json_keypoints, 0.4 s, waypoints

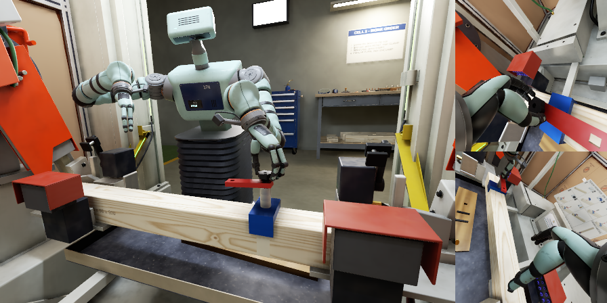R 527 -112 798, -1 -1 -100, 82 58 -1, 81, tips 13 -10 103, 18 89 104, 3 90 105. L 641 344 699, 0 -2 -100, -57 -82 1, 38, tips 13 -14 104, 18 -65 105, 3 -64 105. Base. Camera 1166 413 870, -93 -29 -21, -28 96 -4
{"right": {"points": [527.5, -111.0, 918.1, 485.6, -140.6, 798.6, 567.8, -82.6, 797.7], "thumb": [12.6, -10.4, 103.3], "index": [17.8, 89.0, 104.3], "middle": [3.4, 89.7, 105.3]}, "left": {"points": [640.6, 346.6, 819.2, 624.5, 320.6, 699.6, 657.6, 368.2, 698.9], "thumb": [12.8, -13.7, 104.4], "index": [18.0, -64.6, 105.5], "middle": [3.1, -64.1, 104.7]}, "base": [0.0, 0.0, 0.000]}

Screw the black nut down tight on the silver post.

{"right": {"points": [527.6, -111.7, 918.0, 485.7, -141.2, 798.4, 567.9, -83.2, 797.6], "thumb": [12.6, -10.3, 103.3]}, "left": {"points": [642.1, 342.8, 819.7, 644.8, 318.8, 699.7, 638.1, 366.8, 699.7], "thumb": [13.5, -15.5, 104.6], "index": [18.0, -57.3, 105.5], "middle": [3.1, -57.5, 105.5]}}
